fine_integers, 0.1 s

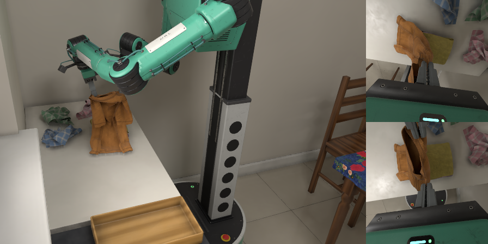R 356 -103 999, 20 0 -98, 0 -100 0, 2. L 472 -108 996, -21 2 -98, -1 -100 -2, 3. Base. Camera 680 1265 1633, -36 -79 -49, -92 38 7
35571,-10314,99941,31234,16,3223,189,47155,-10807,99646,-31078,54,3364,306,0,0,0

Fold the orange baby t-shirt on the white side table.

35587,-10338,99935,31182,5,3256,186,47184,-10809,99645,-31086,60,3363,225,1,-11,-1
